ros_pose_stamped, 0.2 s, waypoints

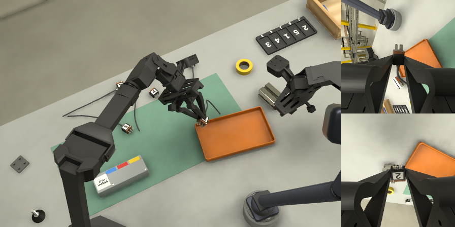R 218 -185 134, 25 3 -97, -34 94 -6, 24. L 251 70 197, -57 -42 -70, 49 51 -70, 17. Camera -310 275 1227, 50 -11 -86, -35 -93 -9
right_pose: {position: {x: 0.2179, y: -0.1846, z: 0.1337}, orientation: {x: -0.173, y: 0.977, z: -0.008, w: 0.125}}
right_gripper: {position: 0.0243}
left_pose: {position: {x: 0.2511, y: 0.0699, z: 0.1965}, orientation: {x: -0.366, y: -0.848, z: 0.332, w: 0.193}}
left_gripper: {position: 0.0171}

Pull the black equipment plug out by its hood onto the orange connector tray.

right_pose: {position: {x: 0.2189, y: -0.1963, z: 0.1320}, orientation: {x: -0.170, y: 0.977, z: -0.013, w: 0.128}}
right_gripper: {position: 0.0143}
left_pose: {position: {x: 0.2487, y: 0.0580, z: 0.1964}, orientation: {x: -0.424, y: -0.819, z: 0.321, w: 0.213}}
left_gripper: {position: 0.0071}
